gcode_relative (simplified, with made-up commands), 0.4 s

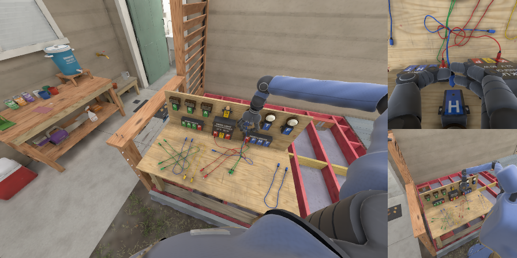R 682 -526 232, 4 -2 -100, 60 80 1, 1, tips 0 -14 159, 15 4 160, -15 14 161. Camera 135 -27 912, 68 -14 -72, -21 -98 0

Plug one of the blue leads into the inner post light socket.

G91 G1 X8.0 Y-4.0 Z0.1 A0.0 B-0.4 C0.0 S0.0
